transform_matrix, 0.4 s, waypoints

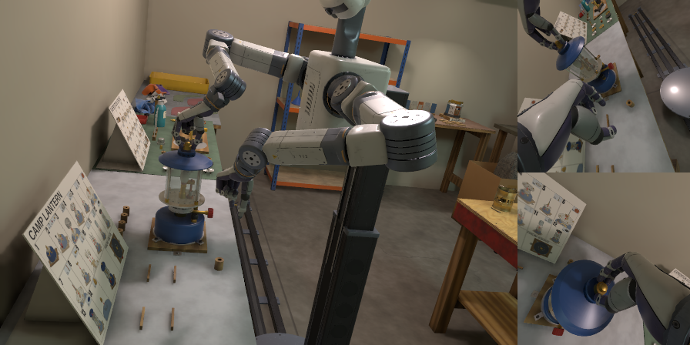R 476 4 1133, 0 0 -100, 98 -18 0, 20, tips 13 28 125, 23 63 125, 5 63 125, -10 43 56, -22 42 51. L 344 277 1062, 0 0 -100, -27 96 0, 27, tips 15 -18 125, 15 -76 125, 6 -43 74, -10 -40 66, -21 -39 60. Base. Camera 506 1325 1538, -18 -93 -33, -98 14 15
right matrix: 0.178 0.984 -0.002 0.476 0.984 -0.178 -0.003 0.004 -0.003 -0.001 -1.000 1.133; gripper: 0.020; thumb: 0.013 0.028 0.125; index: 0.023 0.063 0.125; middle: 0.005 0.063 0.125; ring: -0.010 0.043 0.056; little: -0.022 0.042 0.051
left matrix: -0.964 -0.266 0.004 0.344 -0.266 0.964 -0.002 0.277 -0.003 -0.003 -1.000 1.062; gripper: 0.027; thumb: 0.015 -0.018 0.125; index: 0.015 -0.076 0.125; middle: 0.006 -0.043 0.074; ring: -0.010 -0.040 0.066; little: -0.021 -0.039 0.060
base: 0.000 0.000 0.000

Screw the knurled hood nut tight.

right matrix: -0.515 0.857 -0.002 0.476 0.857 0.515 -0.007 0.004 -0.005 -0.005 -1.000 1.133; gripper: 0.030; thumb: 0.014 0.024 0.124; index: 0.023 0.069 0.125; middle: 0.006 0.069 0.125; ring: -0.010 0.040 0.063; little: -0.021 0.040 0.057
left thumb: 0.015 -0.019 0.125; ring: -0.010 -0.040 0.067
